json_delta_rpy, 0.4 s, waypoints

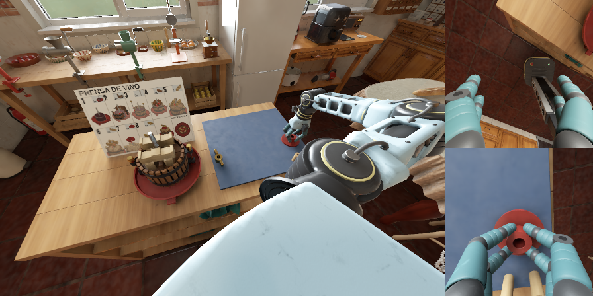R 223 -647 34, 0 0 -100, -63 -78 0, 9, tips 19 -11 130, 19 14 130, -19 14 130, -19 -14 130. L 328 306 345, 0 0 -100, 0 -100 0, 112, tips 19 66 131, 19 -66 131, -19 -66 131, -19 66 131. Base. Head -44 52. Camera 105 -54 585, 44 -43 -79, -69 -72 0

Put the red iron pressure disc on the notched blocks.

{"right": {"position": {"x": 0.0, "y": -0.4, "z": 14.3}, "rotation": {"roll": -0.9, "pitch": -0.3, "yaw": 0.1}, "grip": 0.00, "thumb": {"thumb_x": -0.9, "thumb_y": 18.6, "thumb_z": -10.0}, "index": {"index_x": 0.0, "index_y": -30.7, "index_z": -18.1}, "middle": {"middle_x": 0.0, "middle_y": -30.2, "middle_z": -17.0}, "ring": {"ring_x": 0.0, "ring_y": 30.7, "ring_z": -18.0}}, "left": {"position": {"x": 0.1, "y": -0.3, "z": 0.0}, "rotation": {"roll": -0.1, "pitch": -0.1, "yaw": 0.0}}, "base": {"forward": -0.2, "left": 0.5, "turn_left": 0.0}}
